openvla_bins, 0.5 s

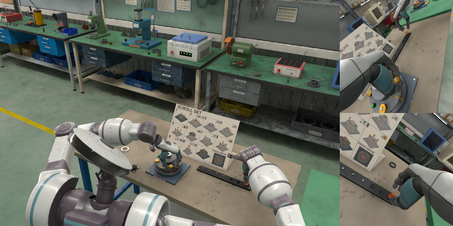R 406 332 1481, 0 87 50, 51 -43 75, 28, tips 21 34 153, 33 82 154, 9 82 154. L 4 283 1544, 0 87 49, -96 14 -26, 27, tips 22 -34 153, 34 -81 154, 9 -82 154. Base. Camera 1104, 0 -87 -50

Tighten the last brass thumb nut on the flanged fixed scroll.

128 128 128 128 128 128 60 128 128 128 128 128 128 128 128 128 128 128 128 129 124 126 58 128 129 128 128 128 128 128 128 128 128 128 128
